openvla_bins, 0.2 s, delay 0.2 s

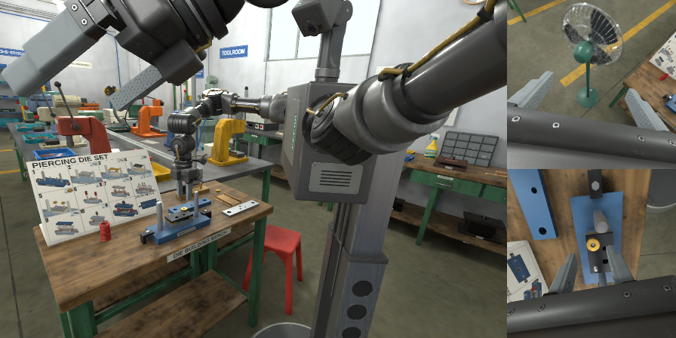R -279 106 974, -6 95 29, 80 22 -55, 45. L -169 -79 243, -83 53 13, 7 -14 99, 110. Base. Camera 536, 6 -95 -29

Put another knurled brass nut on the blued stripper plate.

136 106 154 130 92 116 104 128 128 128 128 128 128 255 128 128 128
